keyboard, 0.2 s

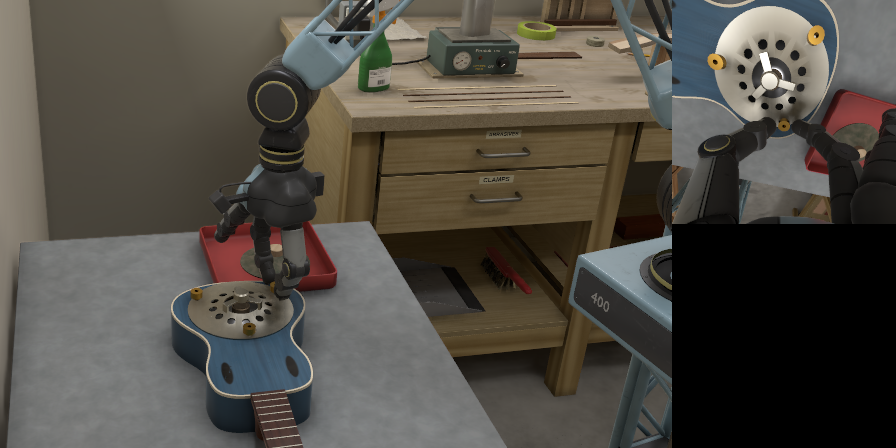R -39 694 1155, 0 100 0, -49 0 87, 20, tips 0 -23 176, 30 124 158, 0 21 178, -30 125 157. Camera 780, 3 46 89, 100 -7 0

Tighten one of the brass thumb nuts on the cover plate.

> a1 q20
